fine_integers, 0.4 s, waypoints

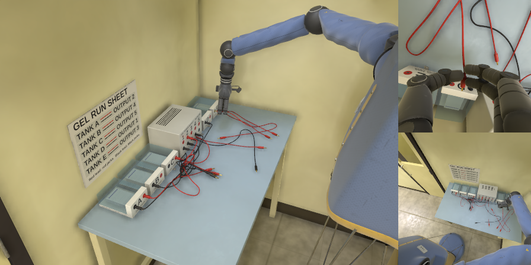R 832 -571 105, 5 4 -100, -35 93 2, 1, tips 0 -14 159, 15 8 159, -15 12 160. Base. Camera 137 843 1016, 43 -71 -55, -86 -50 -2
83180,-57104,10465,-5542,30326,469,106,0,-1352,15926,1517,783,15879,-1517,1225,16039,0,0,0

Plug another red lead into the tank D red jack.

85499,-58355,4855,-2809,30502,112,0,0,-784,15586,1517,659,15797,-1517,629,15789,11,-4,-2
